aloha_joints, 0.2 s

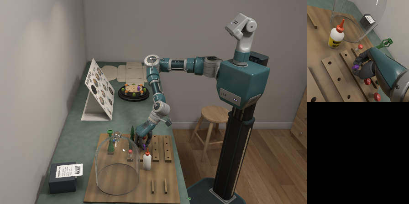R joints 82 55 -110 116 32 -62 90, 517 -173 53, 0 0 -100, 99 -13 0, 14, tips 15 31 125, 24 58 126, 6 62 125, -10 40 66, -22 39 60. Torso joints 713. Base. Camera 1236 729 965, -57 -67 -49, -78 62 6
[1.424, 0.953, -1.926, 2.017, 0.567, -1.088, 1.576, 0.14, 0.015, 0.031, 0.125, 0.024, 0.058, 0.126, 0.006, 0.062, 0.125, -0.010, 0.040, 0.066, -0.022, 0.039, 0.060, 0.713, 0.000, 0.000, 0.000]

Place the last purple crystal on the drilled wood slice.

[1.424, 0.953, -1.926, 2.017, 0.567, -1.088, 1.576, 0.00, 0.015, 0.039, 0.123, 0.023, 0.058, 0.125, 0.006, 0.058, 0.124, -0.010, 0.040, 0.063, -0.021, 0.039, 0.058, 0.713, 0.000, 0.000, 0.000]
